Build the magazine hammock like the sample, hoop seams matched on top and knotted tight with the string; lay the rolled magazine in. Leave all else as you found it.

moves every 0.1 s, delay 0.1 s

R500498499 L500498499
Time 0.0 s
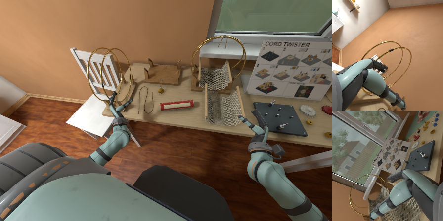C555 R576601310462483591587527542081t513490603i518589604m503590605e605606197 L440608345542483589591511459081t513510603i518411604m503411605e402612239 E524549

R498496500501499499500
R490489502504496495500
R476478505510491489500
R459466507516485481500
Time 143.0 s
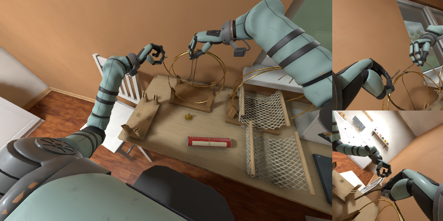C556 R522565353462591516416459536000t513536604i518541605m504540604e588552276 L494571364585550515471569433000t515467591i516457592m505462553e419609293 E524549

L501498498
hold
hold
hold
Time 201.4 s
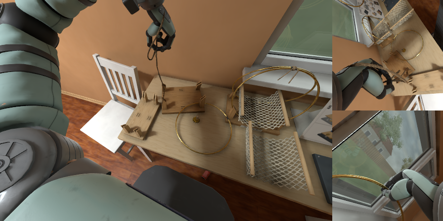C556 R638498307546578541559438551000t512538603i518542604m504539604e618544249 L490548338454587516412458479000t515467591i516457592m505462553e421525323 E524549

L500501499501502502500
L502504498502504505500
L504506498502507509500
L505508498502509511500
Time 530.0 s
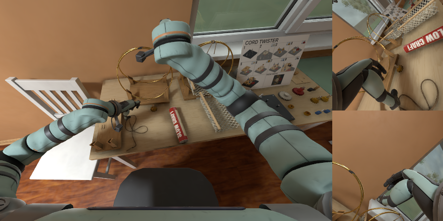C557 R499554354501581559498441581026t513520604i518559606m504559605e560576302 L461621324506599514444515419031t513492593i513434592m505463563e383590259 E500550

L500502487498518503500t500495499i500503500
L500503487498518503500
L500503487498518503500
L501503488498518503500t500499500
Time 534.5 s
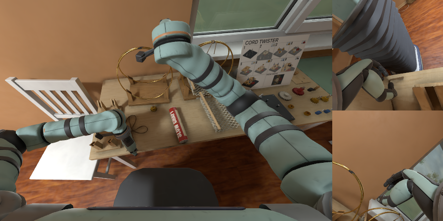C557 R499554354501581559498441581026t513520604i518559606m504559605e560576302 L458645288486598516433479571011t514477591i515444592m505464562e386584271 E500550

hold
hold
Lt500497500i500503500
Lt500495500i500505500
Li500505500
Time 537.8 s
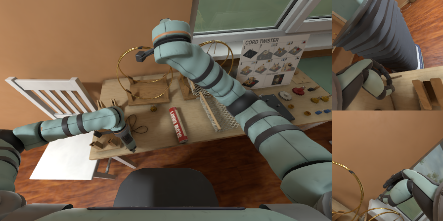C557 R499554354501581559498441581017t513525604i518554605m504556605e560576302 L458642290487598515431480569000t515468591i517457592m505462553e385581271 E500550

L500485505499494497500
L501484506499492497500
L500483507499491497500
L500481508499490497500
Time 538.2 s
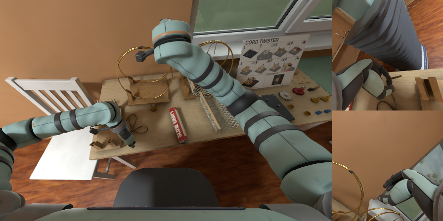C557 R499554354501581559498441581019t513523605i518555605m504556605e560576302 L457636292489599513424483563000t515468591i516457592m505462553e383578271 E500550

L500481508499488496500
L501480509499487495500
L500481509498486495500
L500481510498485495500
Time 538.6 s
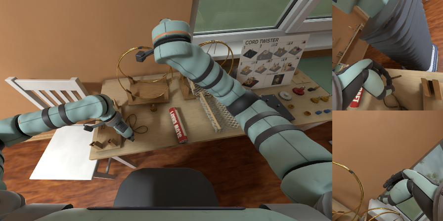C557 R499554354501581559498441581019t513523605i518555605m504556605e560576302 L457629296492599510414489550000t515468591i516457592m505462553e380573270 E500550

L500481510498484495500
L499479510498484494500
L499477509499484494500
L500474509499484494500
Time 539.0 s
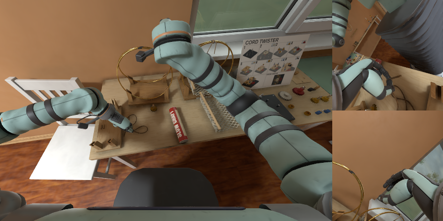C557 R499554354501581559498441581019t513523605i518555605m504556605e560576302 L457620301500600505404498527000t515468591i516457592m505462553e376569267 E500550

L500472510499485494500
L499469510500486495500
L499467509500487495500
L500464508500488495500
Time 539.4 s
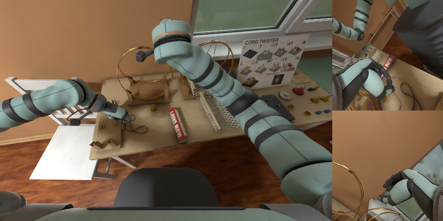C557 R500554354501581559498441581019t513523605i518555605m504556605e561576302 L457608306507600504400507504000t515468591i516457592m505462553e373562263 E500550

L500462508500489495500
L499459508500489495500
L499457508501490495500
L499454508501491495500
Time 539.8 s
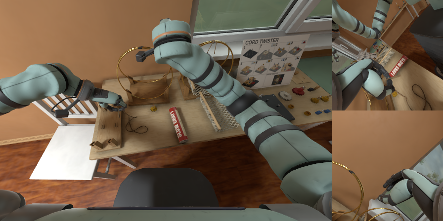C557 R500554354501581559498441581019t513523605i518555605m504556605e561576302 L456591310514599506402514486000t515468591i516457592m505462553e371553261 E500550

L499451507501491495500
L498449506501492494500
L498448506501493494500
L499447506502494493500
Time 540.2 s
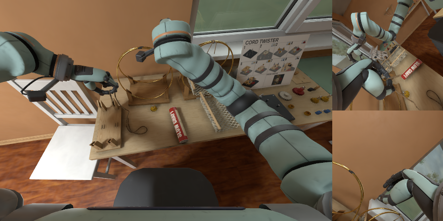C557 R500554354501581559498441581019t513523605i518555605m504556605e561576302 L455570313521597510406522473000t515468591i516457592m505462553e370543258 E500550

L499446505502494492500
L498447505501493492500
L498447505501493492500
L498446504501494491500
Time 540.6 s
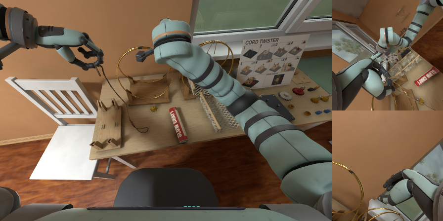C557 R500554354501581559498441581019t513523605i518555605m504556605e561576302 L455547316530594514413533464000t515468591i516457592m505462553e370535256 E500550

L498446504501494490500
L498447504502493489500
L498447504502493488500
L499447503501493488500
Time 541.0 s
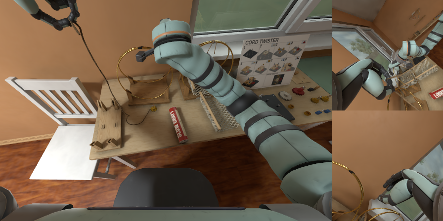C557 R500554354501581559498441581019t513523605i518555605m504556605e561576302 L453524319542589519422546457000t515468591i516457592m505462553e371531257 E500550

L499447503501493488500
L497448504501493487500e506488507
L496450505501492487500
L494452506502492487500
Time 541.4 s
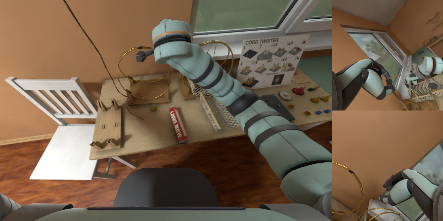C557 R500554354501581559498441581019t513523605i518555605m504556605e561576302 L453503320554581524435558451000t515468591i516457592m505462553e374526260 E500550

L493454508502492487500
L491458510501491487500
L488461512501490487500
L486464513502489486500
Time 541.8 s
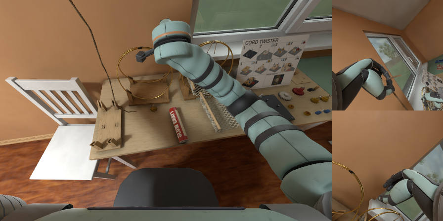C557 R500554354501581559498441581019t513523605i518555605m504556605e561576302 L449480325566567533456571444000t515468591i516457592m505462553e376522263 E500550

R501498499500500501500 L485467514502489486500
R502498499499499504500 L483471516502489487500
R503497500499498508500 L481474518502489487500
R504497501498496513500 L480477522501488487500
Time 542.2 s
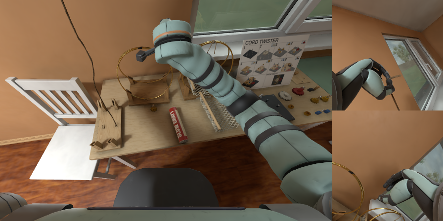C557 R500554354498581559499441581019t513523605i518555605m504556605e561576302 L442466332572552545481578440000t515468591i516457592m505462553e378520265 E500550

R505496501497496516500 L479480525501488488500
R505496501497496516500 L479485528501489488500
R504496502498495516500e514505496 L478489531501489488500
R504496502498495517500e514506496 L478493534501489489500
